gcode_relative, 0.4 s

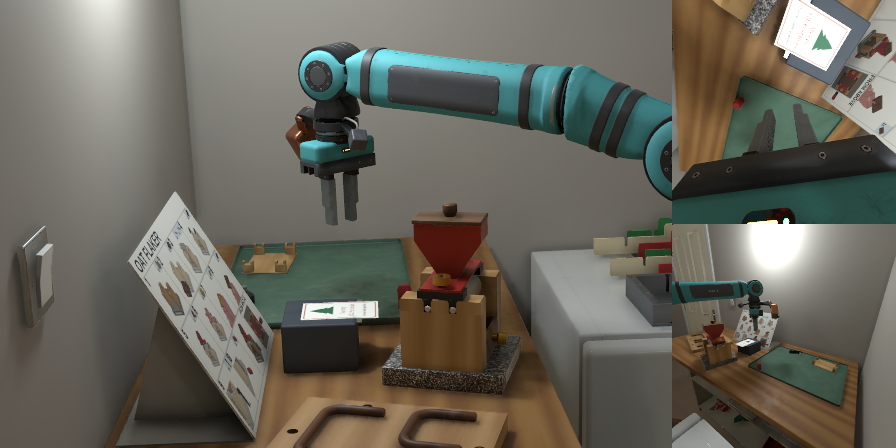R 636 -305 196, -1 -1 -100, 79 62 -1, 26. Base. Camera 557 1390 616, 5 -97 -25, -100 -4 -5

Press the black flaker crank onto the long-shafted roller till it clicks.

G91 G1 X60.6 Y-57.5 Z-43.5 A-0.2 B0.1 C-2.2 S26.3
